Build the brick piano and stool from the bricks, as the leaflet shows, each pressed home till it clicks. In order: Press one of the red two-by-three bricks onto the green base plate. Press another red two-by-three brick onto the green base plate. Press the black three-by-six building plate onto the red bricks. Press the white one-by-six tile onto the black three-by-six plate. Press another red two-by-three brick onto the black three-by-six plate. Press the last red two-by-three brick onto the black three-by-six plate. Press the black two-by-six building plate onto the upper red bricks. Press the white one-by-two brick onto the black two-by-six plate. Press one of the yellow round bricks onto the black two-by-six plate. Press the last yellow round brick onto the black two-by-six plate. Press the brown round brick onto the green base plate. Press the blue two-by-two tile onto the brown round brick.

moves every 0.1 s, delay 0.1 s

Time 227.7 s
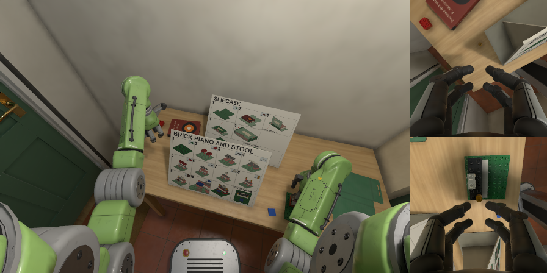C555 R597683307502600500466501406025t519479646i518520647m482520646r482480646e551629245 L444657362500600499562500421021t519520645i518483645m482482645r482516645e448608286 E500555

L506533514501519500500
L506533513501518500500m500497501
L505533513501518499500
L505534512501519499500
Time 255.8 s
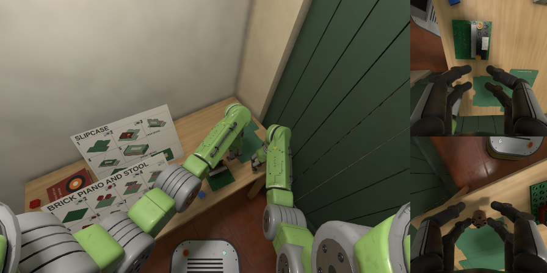C555 R568697345499600501401500488045t519469646i518530647m482522649r482479649e554635269 L527672350500600501455499589026t519521647i518479646m482480647r482520647e482611287 E500555

R500499499 L497446499503491500500
R500490499 L491445497503491500500
R498479499500499499500 L483447495503491500500
R490469496499495499500 L470456493504490500500
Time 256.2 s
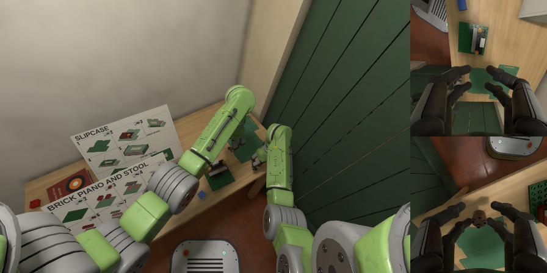C555 R568695345499600501401500488045t519469646i518530647m482522649r482479649e554634269 L525650350501600507445495583026t519521647i518479646m482480647r482520647e480604285 E500555

R479466492499490499500 L458466491503490500500
R465473486498486500500 L448480489503490500500e473503480
R453483483498484500500 L444490488503491500500
R446492481498483500500 L442498488503491500500
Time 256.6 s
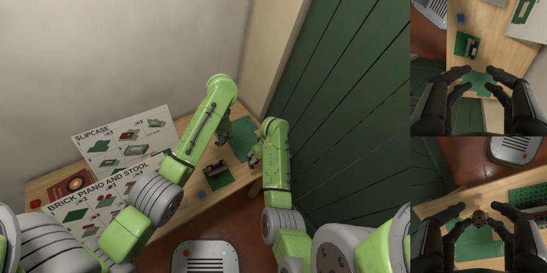C555 R558683341500600499404500473045t519469646i518530647m482522649r482479649e552633267 L508638347501599513434491574026t519521647i518479646m482480647r482520647e472602278 E500555

R445498480498483500500 L442501488503490499500e473515475
R448500481498485500500e494502493 L442501488503490499500e475518476
R453502482498486500500e491497492 L442502488503490499500e478519478
R459503484498488500500e496494495 L443501488504491499500e480516478
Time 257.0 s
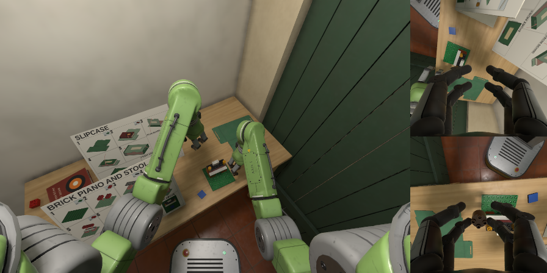C555 R537681334502600497412500452045t519469646i518530647m482522649r482479649e547632261 L485636342501598518424489564026t519521647i518479646m482480647r482520647e460607267 E500555

R466506486498490501500 L443502488504491499500
R476510491499494501500 L445502488503491500500
R487511495 L450502489502491499500
R495509497 L457502491502493499500
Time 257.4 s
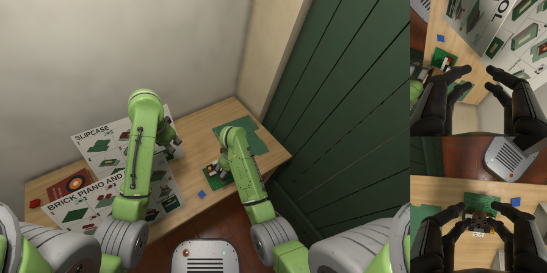C555 R524683329503600496419500442045t519469646i518530647m482522649r482479649e545631259 L462637338501597524417488554026t519521647i518479646m482480647r482520647e453613258 E500555

L465502493502494500500
L479501495
hold
L499501499
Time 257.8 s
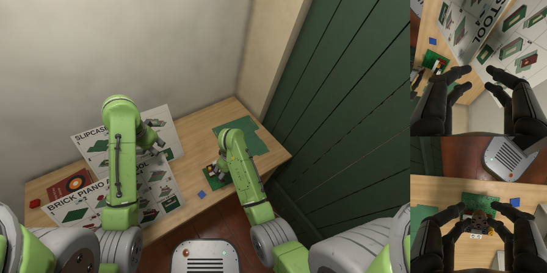C555 R523685329502600496419499442045t519469646i518530647m482522649r482479649e544632259 L450637336500597526413487548026t519521647i518479646m482480647r482520647e450615253 E500555

hold
hold
hold
hold
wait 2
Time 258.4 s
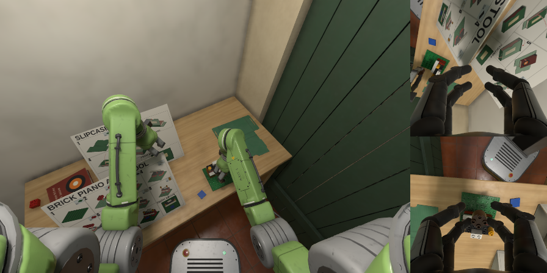C555 R524685329502600496419499442045t519469646i518530647m482522649r482479649e544632259 L450637336500597526413487548026t519521647i518479646m482480647r482520647e450615253 E500555

R498511499501506501500
R496521497502512501500
R496522497502510501500
R498518499
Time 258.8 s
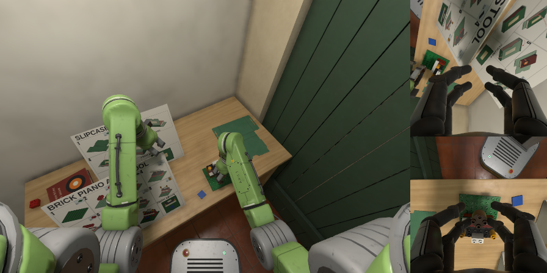C555 R522690328501600497413499450045t519469646i518530647m482522649r482479649e545634257 L450637336500597526413487548026t519521647i518479646m482480647r482520647e450615253 E500555

R499519499
R500523499500500500500
R500523500
R500520499
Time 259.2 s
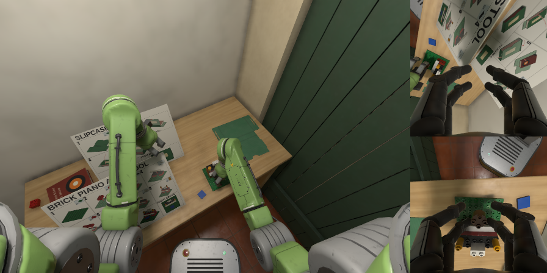C555 R522698328501600497412499452045t519469646i518530647m482522649r482479649e545636257 L450637336500597526413487548026t519521647i518479646m482480647r482520647e450615253 E500555

R500514499
R501510499
R501507500 L501501499
R500505499
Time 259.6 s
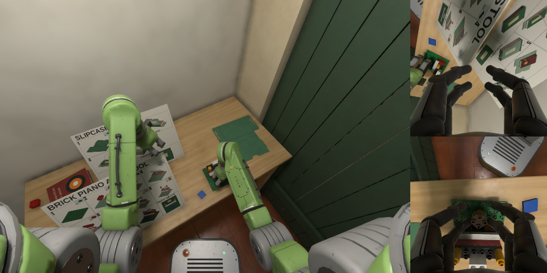C555 R522704328501600497412499452045t519469646i518530647m482522649r482479649e545637257 L450637336500597526413487548026t519521647i518479646m482480647r482520647e450615253 E500555

hold
hold
hold
R500501499502508501500
R499501498503516501500
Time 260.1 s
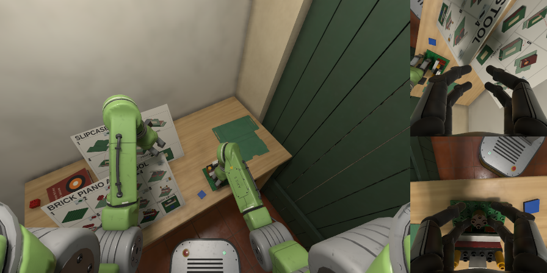C555 R522704328501600497412499452045t519469646i518530647m482522649r482479649e545638257 L450637336500597526413487548026t519521647i518479646m482480647r482520647e450615253 E500555

R498501497502519500500
R497501498501519500500
R498501498500519500500
R498501499500518500500
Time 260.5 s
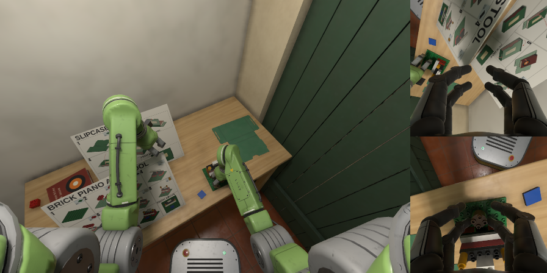C555 R521705328500600500403500474045t519469646i518530647m482522649r482479649e545638255 L450637336500597526413487548026t519521647i518479646m482480647r482520647e450615253 E500555

R499502499500511500500
hold
R500502499500501500500
hold
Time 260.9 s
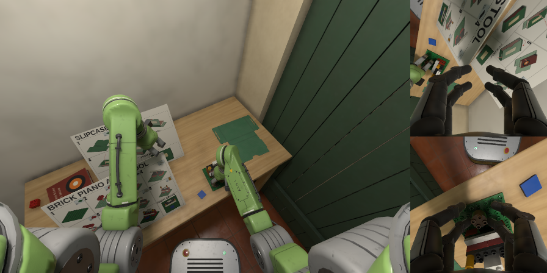C555 R521705328500600500400500491045t519469646i518530647m482522649r482479649e545639255 L450637336500597526413487548026t519521647i518479646m482480647r482520647e450615253 E500555

R500501500
hold
Rm500496499r500504499
Rm500499500r500501500
Rm500501500r500499500
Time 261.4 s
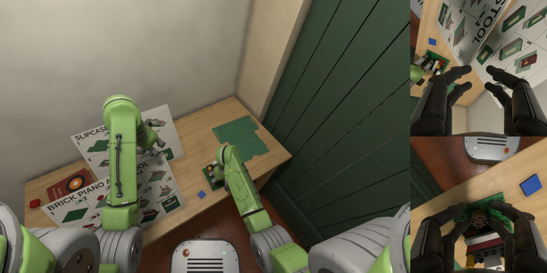C555 R521705328500600500400500491045t519469646i518530647m482522649r482479649e545639255 L450637336500597526413487548026t519521647i518479646m482480647r482520647e450615253 E500555

Rt500498500i500502500m500501500r500499500
Rt500497500i500503500m500502500r500498500
Rm500502500r500498500
Rt500499500i500501500
Rt500502500i500498500m500503498r500497498
Rt500503500i500497500m500506498r500494498
Rt500504500i500497500m500505498r500494498
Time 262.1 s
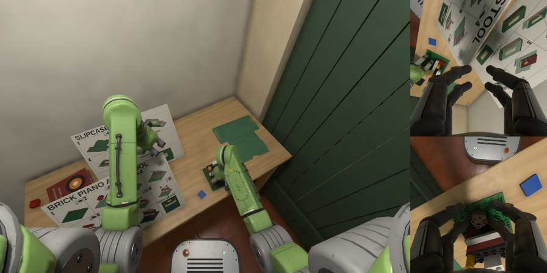C555 R521705328500600500400500491049t519467646i518532647m482526649r482476649e545639255 L450637336500597526413487548026t519521647i518479646m482480647r482520647e450615253 E500555

R500501499500499500500m500503499
R501501499500494500500m500500499r500498499
R502500500500488500500i500499500r500500499
R502500500500484500500
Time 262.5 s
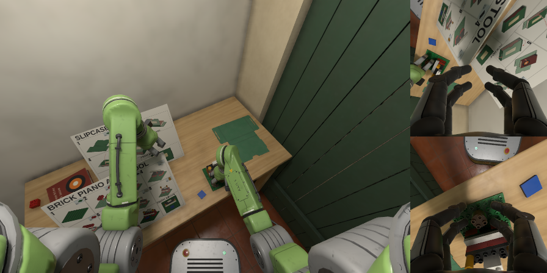C555 R521705328500600500401500488043t519471646i518530647m482530647r482471647e545639255 L450637336500597526413487548026t519521647i518479646m482480647r482520647e450615253 E500555

R502501500500482500500
R502501500500481500500
R503501501500481500500
R502501501500482500500
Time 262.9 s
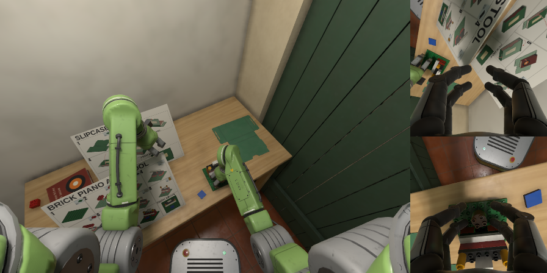C555 R522705328500600500407500464042t519471646i518529647m482529647r482471647e545638255 L450637336500597526413487548026t519521647i518479646m482480647r482520647e450615253 E500555

R502501500500484500500
R501501500500490500500
R501501500500496500500
R500500500
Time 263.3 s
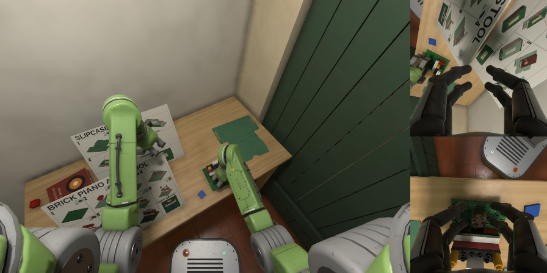C555 R523705328500600500417500445042t519471646i518529647m482529647r482471647e545638255 L450637336500597526413487548026t519521647i518479646m482480647r482520647e450615253 E500555

hold
Rm500495500r500505500
Rm500497501r500503501
Rm500497501r500503501
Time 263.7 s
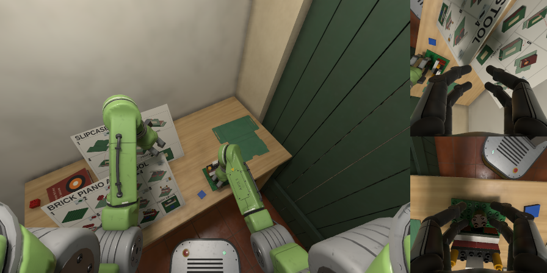C555 R523705328500600500417500444042t519471646i518529647m482527647r482473647e545638255 L450637336500597526413487548026t519521647i518479646m482480647r482520647e450615253 E500555

Rm500497501r500503501
Rm500497501r500503501
Rm500497501r500503501
Rm500496501r500503501
Rm500496500r500504500
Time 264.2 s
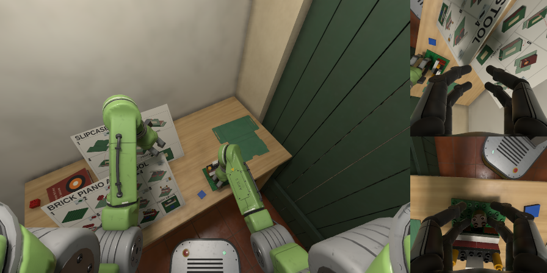C555 R523705328500600500417500444042t519471646i518529647m482524648r482476648e545638255 L450637336500597526413487548026t519521647i518479646m482480647r482520647e450615253 E500555

Rm500495500r500505500
Rm500494499r500505500
hold
hold
R500500499r500505499
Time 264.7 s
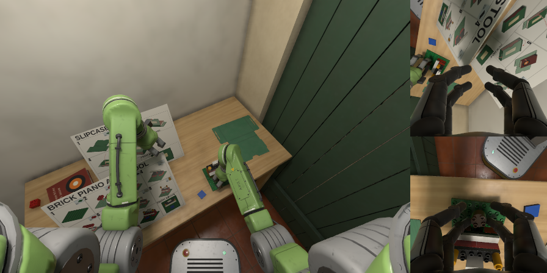C555 R523705328500600500417500444042t519471646i518529647m482522649r482478649e545638255 L450637336500597526413487548026t519521647i518479646m482480647r482520647e450615253 E500555

R500499499500501500500
R499499499500507500500
R497499499500514500500
R497500498500517500500
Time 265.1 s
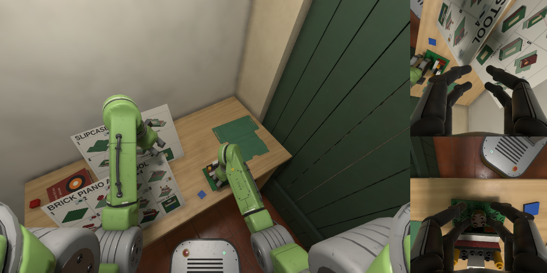C555 R522704328500600500414500450042t519471646i518529647m482522649r482478649e545638255 L450637336500597526413487548026t519521647i518479646m482480647r482520647e450615253 E500555

R498501498500517500500
R499502498500513500500
R499501499500508500500
hold
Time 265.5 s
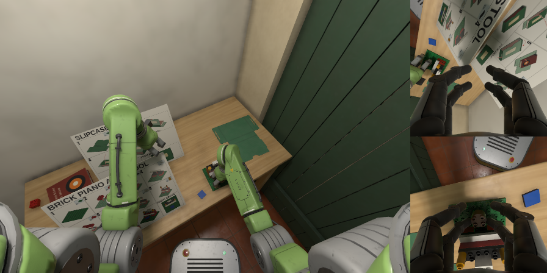C555 R521704328500600500405500469042t519471646i518529647m482522649r482478649e545638255 L450637336500597526413487548026t519521647i518479646m482480647r482520647e450615253 E500555

R500500500501501500500
hold
R500501499500500500500
hold
